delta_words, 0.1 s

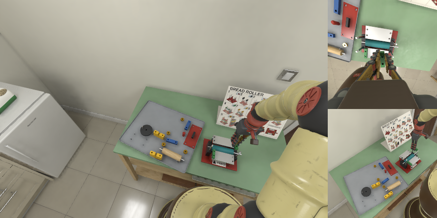R 391 754 363, -1 100 0, 100 1 -8, 13. Base. Camera 974, 0 79 62, 100 0 0

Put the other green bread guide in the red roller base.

R right 16 down 6 near 30 cw 9 tipright 1 close 13 B500500500
